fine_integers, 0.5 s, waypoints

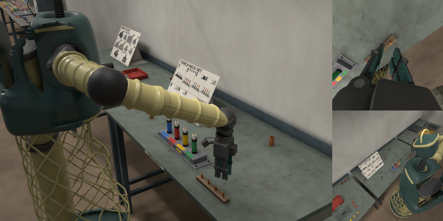R 629 -567 130, 0 1 -100, -64 -77 -1, 26. Base. Camera 252 -1682 957, 13 89 -43, 98 -17 -5
62872,-56683,13007,-29463,10663,83,2594,0,0,0

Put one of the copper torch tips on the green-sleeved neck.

63728,-58433,8420,-29466,10746,27,2500,18,0,-10
